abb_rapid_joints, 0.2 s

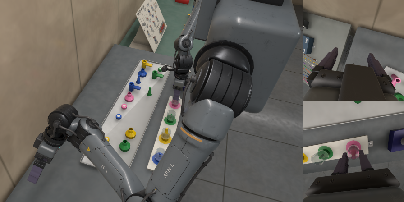R joints 53 76 -123 121 -26 -37 -66, 157 -359 85, 0 0 -100, 1 -100 0, 36. L joints 12 29 -34 106 32 -95 8, 502 298 221, 33 35 -88, 16 -94 -31, 94. Torso joints 651. Base. Camera 100 701 1010, 12 -72 -68, -96 -25 9
T_ROB_R: MoveAbsJ [53.1,76.3,-122.9,121.3,-26.4,-37.1,-65.9], vmax, fine, tool0;
T_ROB_R: g_MoveTo 35.6;
T_ROB_L: MoveAbsJ [11.8,29.4,-34.2,105.9,32.2,-94.9,8.4], vmax, fine, tool0;
T_ROB_L: g_MoveTo 94.0;
Set_torso [651.5];
Set_base [0.0,0.0,0.0];

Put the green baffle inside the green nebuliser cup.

T_ROB_R: MoveAbsJ [55.9,79.4,-120.9,124.4,-32.0,-36.6,-63.5], vmax, fine, tool0;
Set_base [-0.1,0.0,0.0];
